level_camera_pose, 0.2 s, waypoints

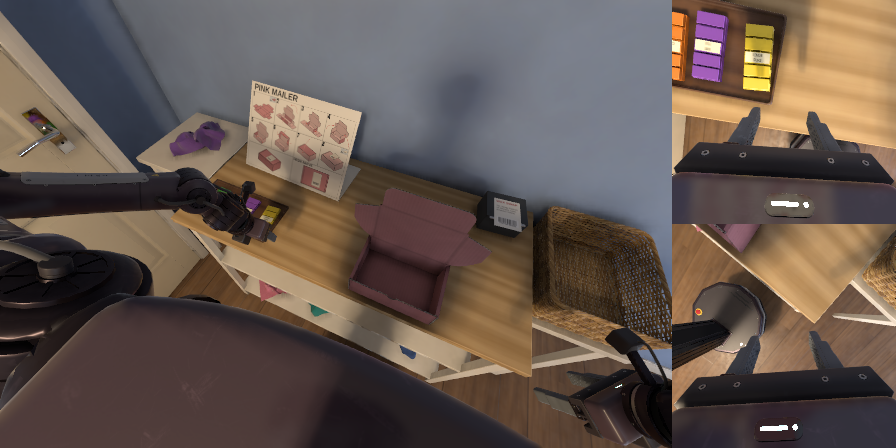R 392 527 19, -9 97 24, 94 1 33, 65. L -216 617 394, 11 94 33, 94 0 -33, 62. Base. Camera 702, 0 82 57, 100 0 0
R598632255491597524594501533065 L446654349511594533594500467062 B500500500

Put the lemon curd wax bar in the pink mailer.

R597632255491597523595501533065 L446655349511594532594500467062 B530521499
